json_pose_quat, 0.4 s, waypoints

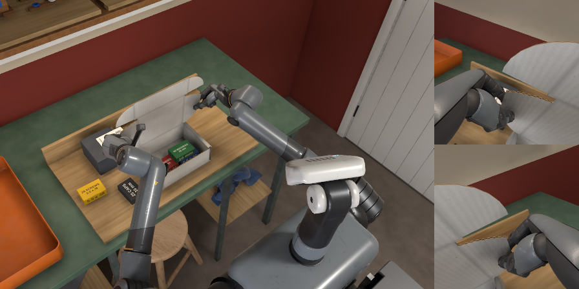R 717 -253 164, 42 64 -64, 80 -60 -8, 0, tips 16 38 123, 24 51 125, 6 44 73, -13 40 65. L 717 29 166, 43 -63 -65, -79 -61 7, 0, tips 16 -40 123, 24 -53 124, 6 -44 73, -13 -40 64. Base. Camera -96 396 1167, 48 -45 -76, -63 -77 6
{"right": {"position": [0.717, -0.253, 0.164], "rotation": [0.219, -0.818, -0.389, -0.362], "gripper": 0.000, "thumb": [0.016, 0.038, 0.123], "index": [0.024, 0.051, 0.125], "middle": [0.006, 0.044, 0.073], "ring": [-0.013, 0.040, 0.065]}, "left": {"position": [0.717, 0.029, 0.166], "rotation": [0.215, 0.821, -0.386, 0.361], "gripper": 0.000, "thumb": [0.016, -0.040, 0.123], "index": [0.024, -0.053, 0.124], "middle": [0.006, -0.044, 0.073], "ring": [-0.013, -0.040, 0.064]}, "base": [0.000, 0.000, 0.000]}

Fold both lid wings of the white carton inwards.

{"right": {"position": [0.695, -0.240, 0.165], "rotation": [0.167, -0.857, -0.299, -0.385], "thumb": [0.018, 0.048, 0.120], "index": [0.023, 0.038, 0.120], "middle": [0.006, 0.044, 0.069], "ring": [-0.013, 0.040, 0.061]}, "left": {"position": [0.694, 0.016, 0.167], "rotation": [0.162, 0.862, -0.293, 0.380], "thumb": [0.018, -0.047, 0.120], "index": [0.023, -0.043, 0.120], "middle": [0.006, -0.044, 0.068], "ring": [-0.013, -0.040, 0.059]}, "base": [0.000, 0.000, 0.001]}
